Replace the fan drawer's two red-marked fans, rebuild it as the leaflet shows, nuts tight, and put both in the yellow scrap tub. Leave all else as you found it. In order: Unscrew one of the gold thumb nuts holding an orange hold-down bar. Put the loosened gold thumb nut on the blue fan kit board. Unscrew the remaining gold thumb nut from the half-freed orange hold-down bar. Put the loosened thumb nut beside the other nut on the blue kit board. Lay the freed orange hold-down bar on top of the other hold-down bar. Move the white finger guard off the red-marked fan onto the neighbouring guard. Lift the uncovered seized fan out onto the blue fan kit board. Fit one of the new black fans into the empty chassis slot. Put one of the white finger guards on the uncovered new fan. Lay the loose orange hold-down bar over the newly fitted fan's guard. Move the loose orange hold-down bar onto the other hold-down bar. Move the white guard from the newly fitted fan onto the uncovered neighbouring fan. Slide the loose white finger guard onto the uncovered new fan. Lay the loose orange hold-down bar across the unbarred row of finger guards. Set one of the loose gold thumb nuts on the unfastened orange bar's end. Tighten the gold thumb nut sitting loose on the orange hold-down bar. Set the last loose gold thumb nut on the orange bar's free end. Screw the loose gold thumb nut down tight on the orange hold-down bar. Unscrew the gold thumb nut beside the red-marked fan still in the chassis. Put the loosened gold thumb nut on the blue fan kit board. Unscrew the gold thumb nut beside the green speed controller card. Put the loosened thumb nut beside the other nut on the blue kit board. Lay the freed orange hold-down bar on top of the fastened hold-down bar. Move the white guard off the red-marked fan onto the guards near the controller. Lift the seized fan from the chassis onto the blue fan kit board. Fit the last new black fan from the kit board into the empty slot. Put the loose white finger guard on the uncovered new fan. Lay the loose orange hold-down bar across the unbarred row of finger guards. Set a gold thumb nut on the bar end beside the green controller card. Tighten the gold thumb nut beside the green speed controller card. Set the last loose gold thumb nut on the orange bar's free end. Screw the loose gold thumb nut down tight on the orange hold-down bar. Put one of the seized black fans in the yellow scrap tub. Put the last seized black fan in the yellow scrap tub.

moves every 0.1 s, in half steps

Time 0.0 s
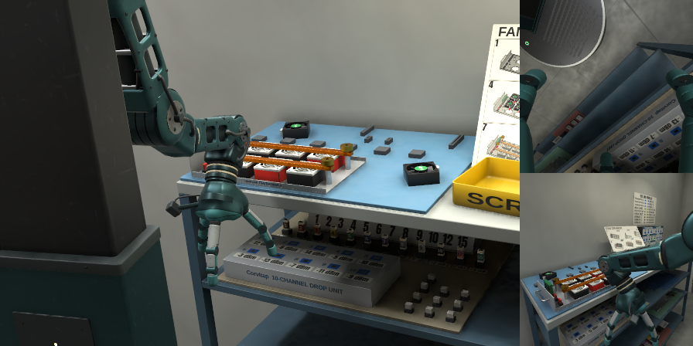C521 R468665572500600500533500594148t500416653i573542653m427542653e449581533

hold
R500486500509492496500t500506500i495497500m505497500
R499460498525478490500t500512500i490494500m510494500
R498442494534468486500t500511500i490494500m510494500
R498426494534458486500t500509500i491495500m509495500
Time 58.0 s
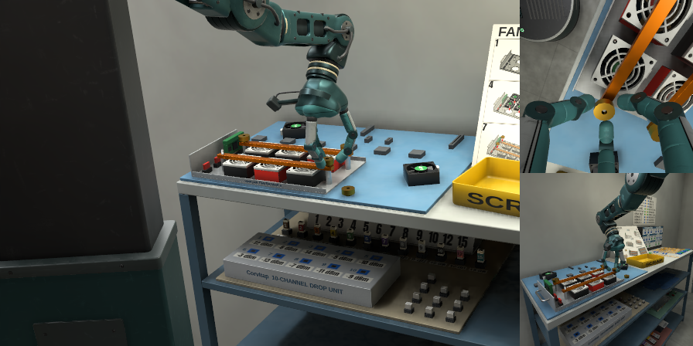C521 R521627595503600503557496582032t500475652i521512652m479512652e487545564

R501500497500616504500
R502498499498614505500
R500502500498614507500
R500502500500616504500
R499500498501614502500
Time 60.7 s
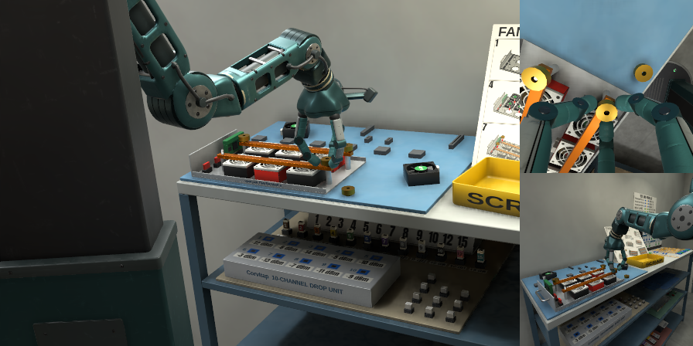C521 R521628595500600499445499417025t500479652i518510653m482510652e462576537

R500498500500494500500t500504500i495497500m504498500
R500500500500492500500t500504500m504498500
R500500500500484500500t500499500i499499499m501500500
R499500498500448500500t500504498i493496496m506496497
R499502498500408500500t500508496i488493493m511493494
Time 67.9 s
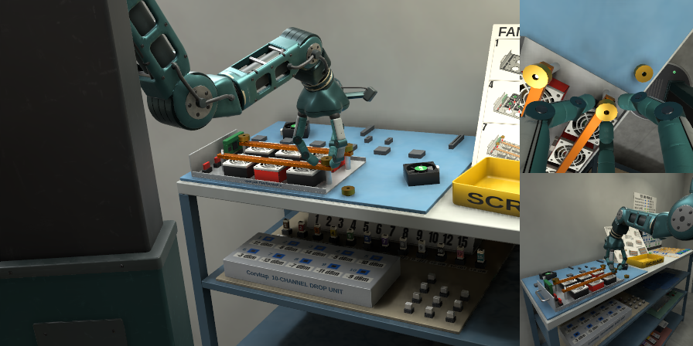C521 R521627595500600500444500417033t500476652i521512653m479512652e462576537

R501500502500504500500
hold
Rt500503500i496498499m503498500
R499502498500498500500t500504500i495497499m504498500
R499502498500496500500t500504500m504498500
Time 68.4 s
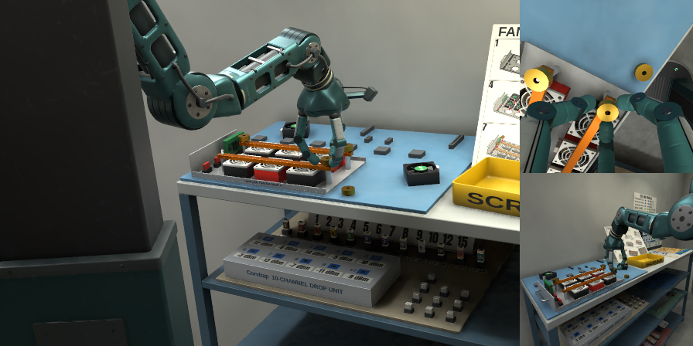C521 R521627595500600500443500418028t500478652i519511652m481511652e461576537

R499500498500494500500t500504500i496498500m504498500
R500500500500494500500t500504500i501500500m504498500
R500500500500494500500t500504500m504498500
R500500500500482500500t500502499i495497498m504498498
R499500498498442501500t500506497i489494496m510495495
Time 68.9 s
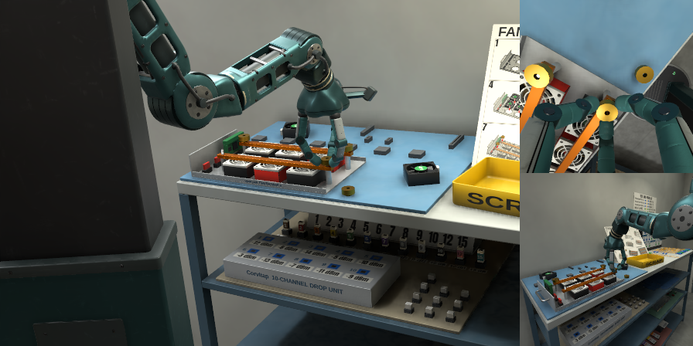C521 R521627595500600500450500413022t500481653i518510652m483510653e462576537

R499502498498404501500t500505497i492495497m508496496
R500500500500384500500t500507497i492495497m508495496
R500500500501378502500t500508496i491494495m510494494
R502500499501376502500t500509496i489493494m512493493
R502500499501376502500t500510495i487492493m513492493
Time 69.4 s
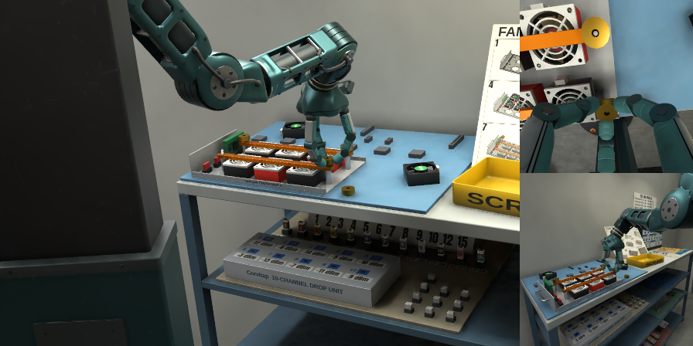C521 R521628595500600499545499411020t500482652i516509652m484509652e474569541

R502498499500376500500t500511495i486492493m514491492
R503498501500376500500t500512494i486491492m515491491
R503498501500378500500m515490491
R503498501500382500500m515490491
R503498501499380498500
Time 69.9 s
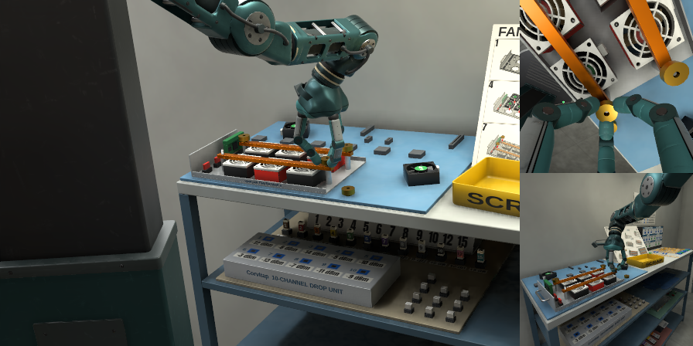C521 R521628595500600501600500500019t500482652i515509652m484509652e488551555

R503498501502378493500
R501498502502376493500
R503498501499374496500m515490492
R503498503496374500500t500511495m515490492
R503498503494376500500m515490491
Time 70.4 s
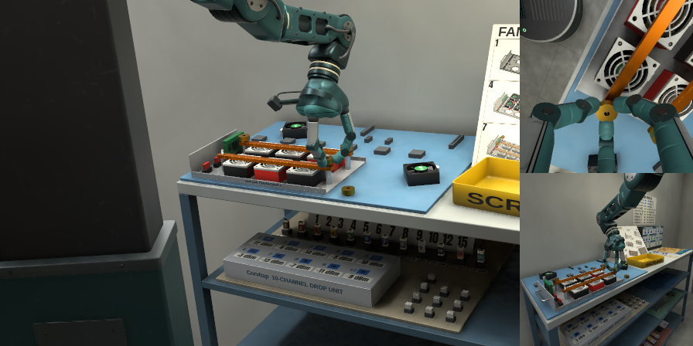C521 R521628595500600502544498590019t500482651i515509652m484509652e487542566

R501498504497378497500m515489491
R501498504499380496500m515489491
R501498502501378497500m515489492
R501500502501376497500m515489492
R501500502501374497500m514489491
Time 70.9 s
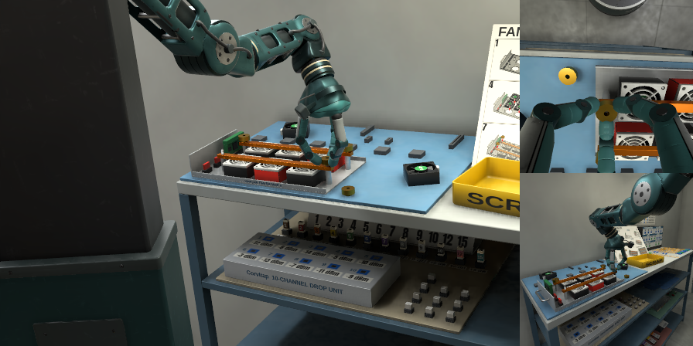C521 R521628595498600500451499587019t500482652i515509652m484509652e470563557

R499498503501374497500m514489491
R499498503501374497500m514489491
R498500501503374497500m514489491
R498498501503378497500m514489492
R498498501504384499500m514489492
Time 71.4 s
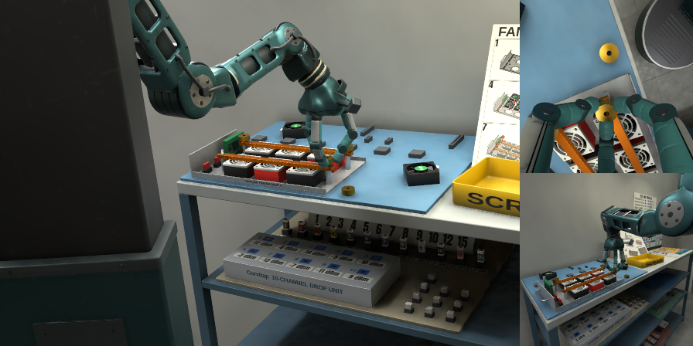C521 R521628595499600499400499494019t500482652i515509652m484509652e461575543

R501498502503414497500m514489492
R500498500503458497500m514489491
Rm514488491
Rt499510495i488492493m512489492
Rt500511495i487492493m513489492
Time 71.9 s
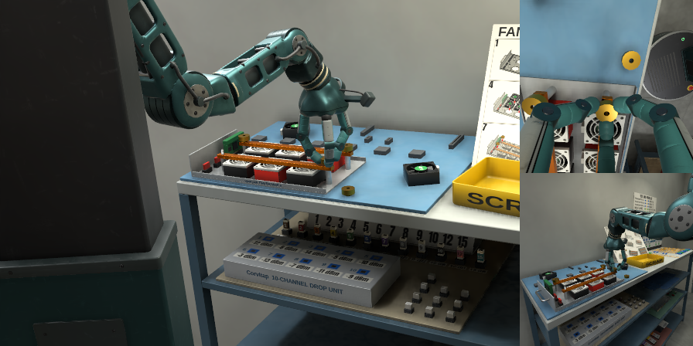C521 R521627595500600499415500447019t500482652i516509652m484509652e460576539

Rt500505498i493496497m506494497
R498498501500502500500t500499500i499500500m500500501
R498498501500506500500i501500500m499500500
R498500501500510500500t500499500i501501500m499501500
R498500501500536500500t500498499i502501499m498501499
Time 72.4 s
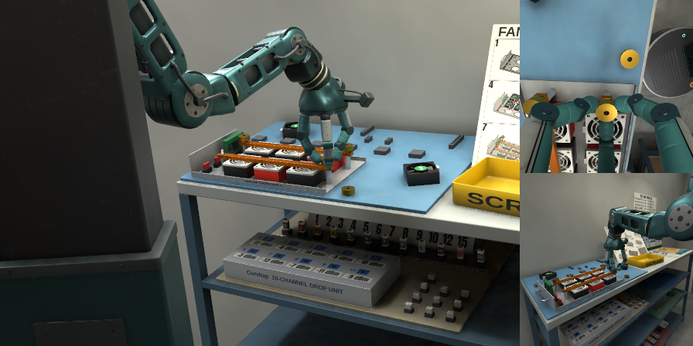C521 R521627595500600500413500450023t500480652i517510652m483510653e460576539

R498500501500578500500t500497499i503501499m497502499
R499500503500610500500t500497500
R501498502500622500500i502501500m498501500
R501498504499624498500i502501501m498501501
R501500504499624498500
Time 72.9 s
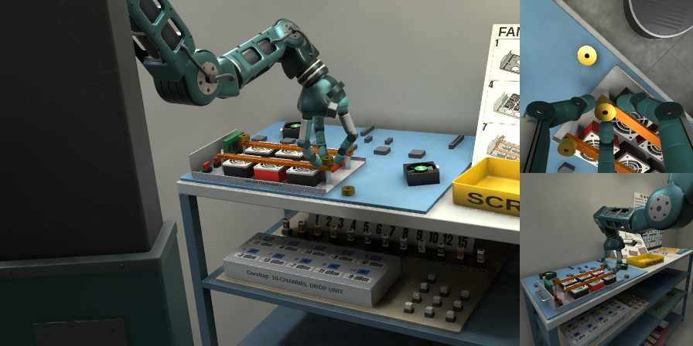C521 R520627595500600500408500539030t500476652i520511652m480512652e464571550

R501500502500624500500t500499501
R500498500500624500500
R502498499500624500500
R502498499498624501500
R502500499500622500500
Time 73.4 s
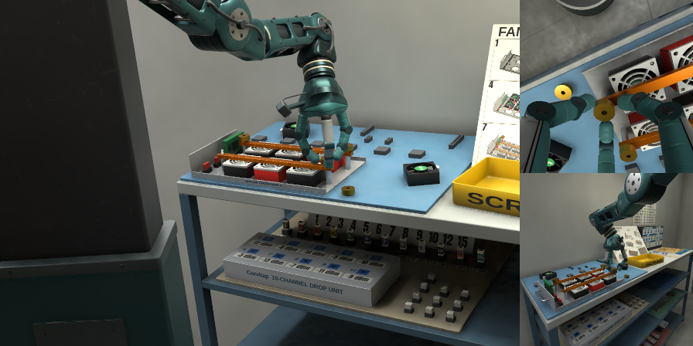C521 R521627595500600500506500600032t500475653i521512652m479512653e478553564

R501498497504624499500
R499500496504624499500
R499500496503624501500
R499500498501624502500
R499502498500624504500
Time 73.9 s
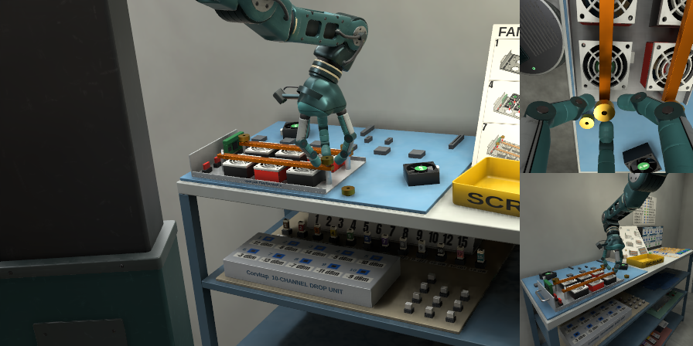C521 R521627595502600501592498538032t500475653i521512652m479512653e490542563

R499502498500624504500
R501500497501622502500
R499502498501624502500
R497502499501624502500
R497500499500624500500
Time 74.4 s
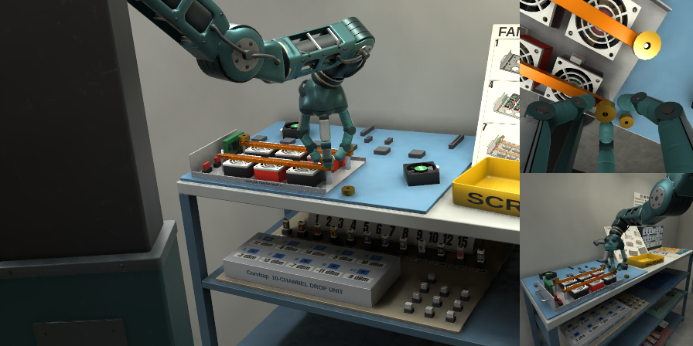C521 R521627595500600499575500434032t500475653i521512652m479512653e482562547

R497500499500624500500
R497500499502624499500
R497500499501624497500
R497500499499620498500
R498500501500616500500
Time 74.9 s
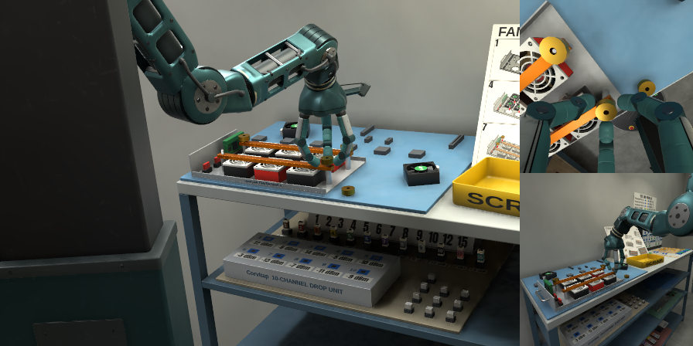C521 R521627595500600499474499403032t500475653i521512652m479512653e466575537

R499500503502598499500
R499500503501554497500
hold
hold
R500500500501498502500t500503500i499499500m502499500
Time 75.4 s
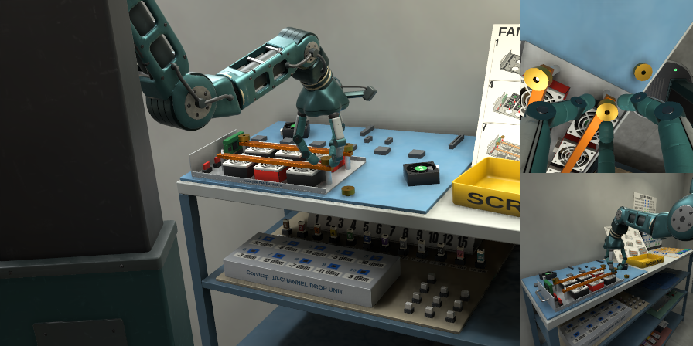C521 R521627595501600500443500418032t500475653i521512652m479512653e461576537

R502500499501496502500t500506500i496498500m505497500
R502500499499494503500
R499500498498494501500t500506500i496498500m505497500
R500500500500494500500t500506500i496498500m501500500
R500500500500484500500t500503499i498499499m504498498
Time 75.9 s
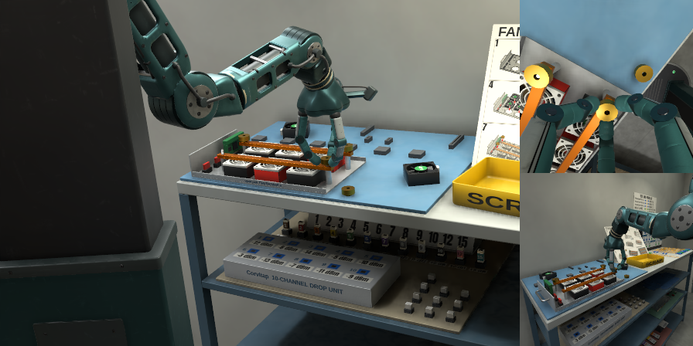C521 R521627595500600500448500415022t500482654i518510653m482510653e462576537

R499502498500446500500t500507496i491495496m510494495
R499502498501408502500t500509495i488493494m514492493
R500500500501386502500t500511495i488493494
R502500499501378502500t500512494i487493493m513492493
R502500499503376501500t500513494i485492492m515492492
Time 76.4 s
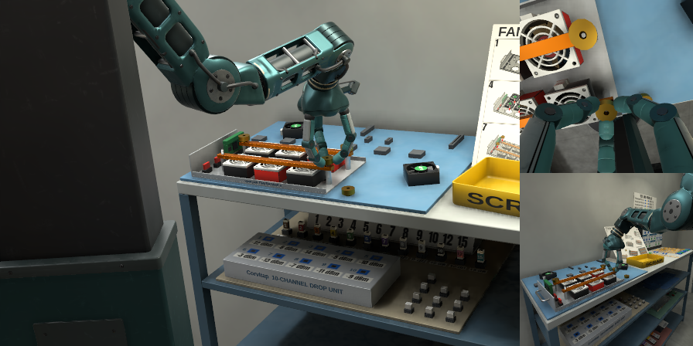C521 R521627595499600499523499403020t500482653i516509652m484509652e471571539

R503500501503376501500t500514493m516491491
R503498501502376499500
R501498502500376500500
R501498502500380500500
R501498502500384500500
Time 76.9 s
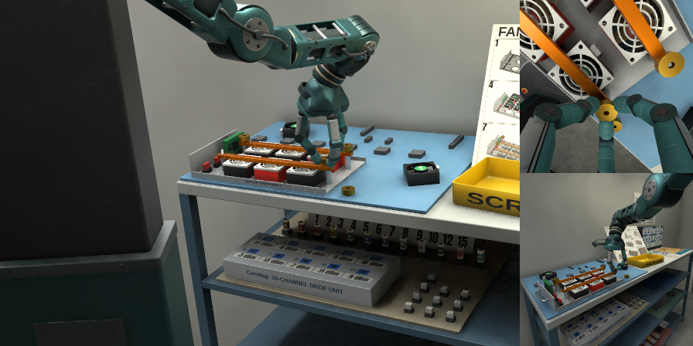C521 R521627595500600500599500487019t500483652i516509652m484509652e487555552

R501498502501384497500
R501498502502380495500e520414565
R500498500502376495500
R501498502500376496500
R501498502497380497500
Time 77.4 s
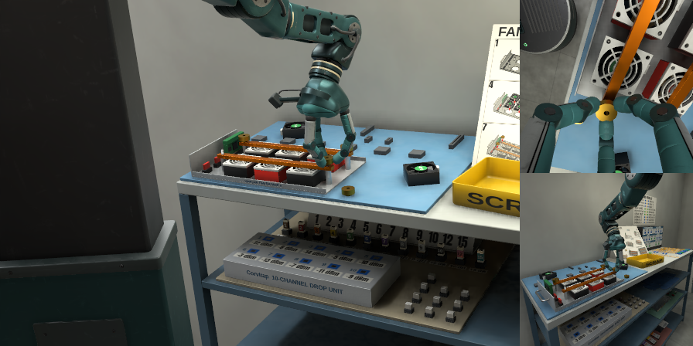C521 R521627595500600502559498581019t500483652i516509652m484509652e489540565

R501498502496388500500
R501500502496392500500
R501500502499388498500
R501498502501382497500
R498498501501378497500
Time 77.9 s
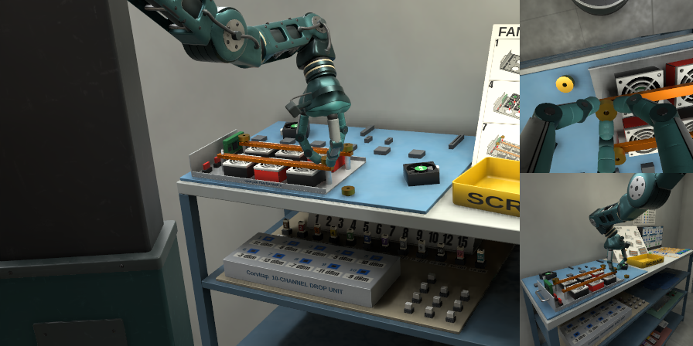C521 R521627595498600500462499592019t500482652i516509652m485509652e476557562

R498500501501376497500
R500500500503376497500
R500498500503374497500
R500498500503374497500i486491492m515491492
R500500500503376497500
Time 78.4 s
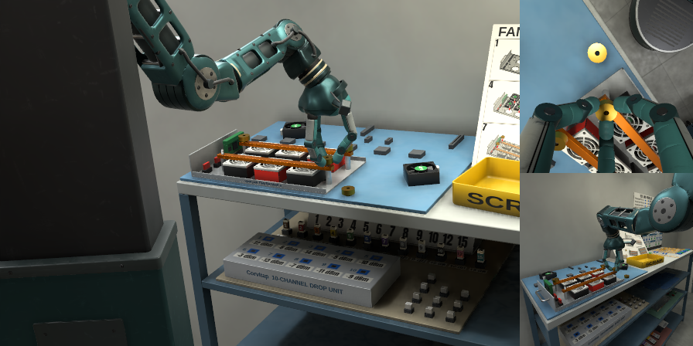C521 R521627595498600499400498507019t500482652i516509652m485509652e463572547

R500500500503378497500
R500498500503390497500
R500498500503434497500
R500498500504476499500
hold
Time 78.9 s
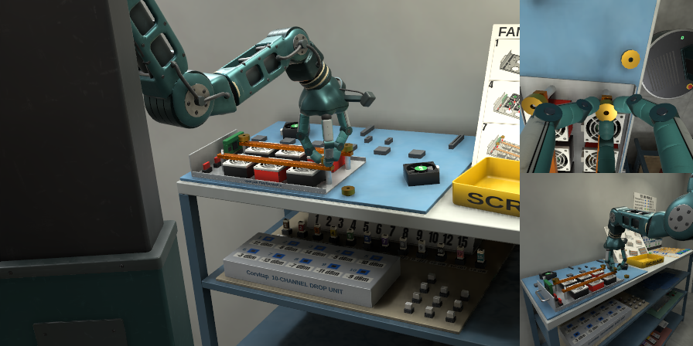C521 R521627595499600499415499447019t500482652i516509652m485509652e460576539

Rt500509496i491493495m509493495
Ri491493495m509493495
Rt500510496i491493495m509493495
R503498501i491493495m510493495
Ri491493495m510493495
Ri491493495m510493495
Rt500510495i490492494m511492494
Ri490492494m511492494
Rt500511495i488492494m512492494
Rt500505498i494496497m506496497
R500498500500502500500t500499500i500500501m500500501
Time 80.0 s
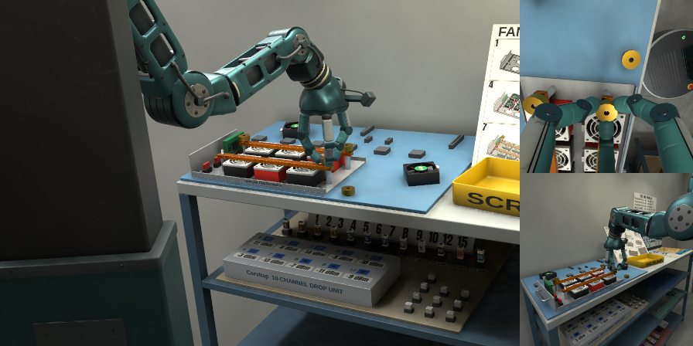C521 R521627595499600500415499447021t500482653i517510652m484509652e460576539

R500498500500506500500i501501500m499501500
R500498500500508500500t500498500i501501500m499501500
R500500500500536500500t500498500i502501499m498501499
R498500501498576501500t500497499i503502499m498501499
R498500501497606499500t500495500i504502500m496502499
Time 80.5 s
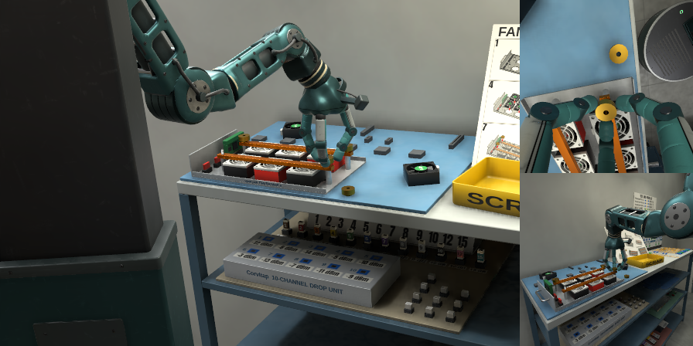C521 R521627595499600500402499483027t500478652i520511652m481511652e460575541

R501500502497614499500i502501500m497502500
R501500502499616498500
R501500502500616500500
R501500502498614501500
R503500501498614501500i501500501
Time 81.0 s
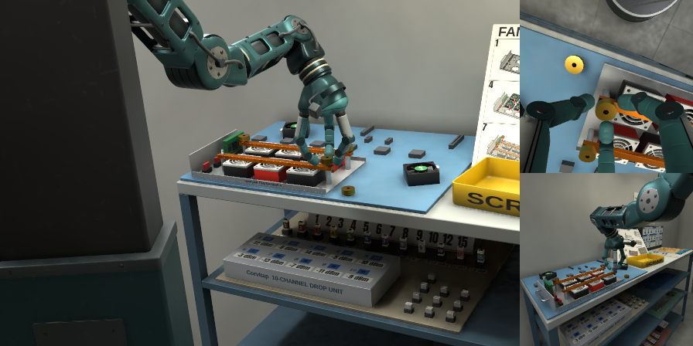C521 R521627595499600500435499576033t500475653i521512652m479512652e468566555

R500500500497614499500
R500498500497614499500
R500498500500612500500
R501498497502606499500
R501500497502604499500
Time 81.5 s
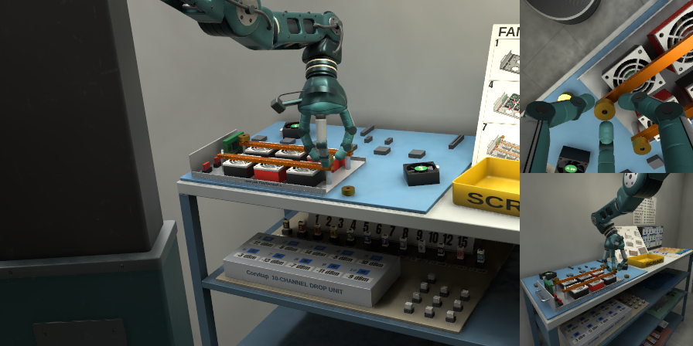C521 R521627595500600501529499596033t500475653i522513653m478512652e482547566

R499500498504606499500e554434507
R499498498502614499500
R499502496499616503500
R501500497498610505500e513528461
R499500498498598505500
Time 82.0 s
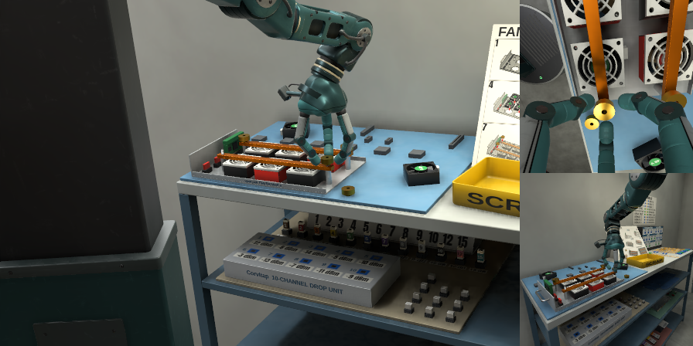C521 R521627595501600500596499527033t500475653i522513653m478512652e492540562

R499502498500586504500
R499502498501588502500
R500500500500602500500
R497502499500612500500
R497500499500614500500
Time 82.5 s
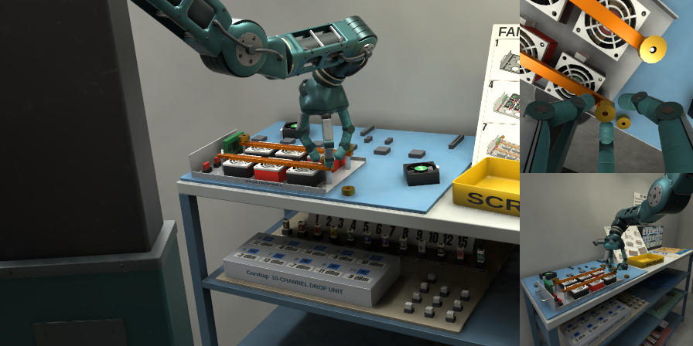C521 R521627595499600500581500442033t500475653i522513653m478512652e483560548

R499500498499614498500
R499500498499614498500
R497500499500614500500
R498500501500614500500
R500500500500614500500
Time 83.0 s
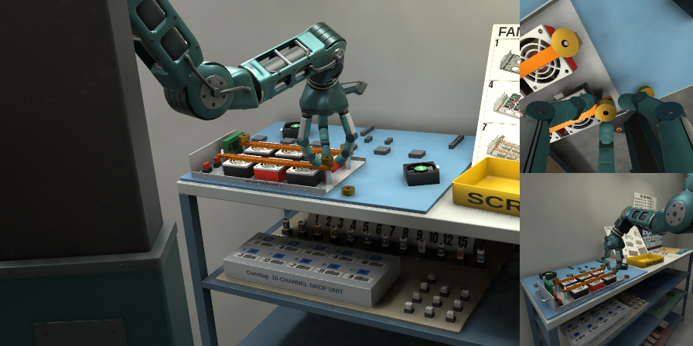C521 R521627595499600499501499400033t500475653i522513653m478512652e469573538

R498500501499616498500
R499500503499590498500
R500498504502546499500
hold
hold
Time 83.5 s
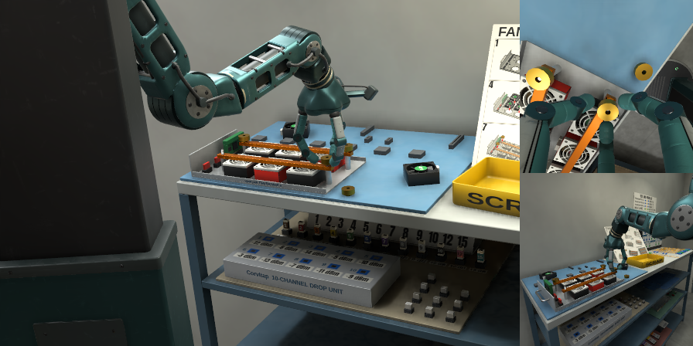C521 R521627595499600501443500418033t500475653i522513653m478512652e462576537

hold
hold
R497502499
hold
R497502499
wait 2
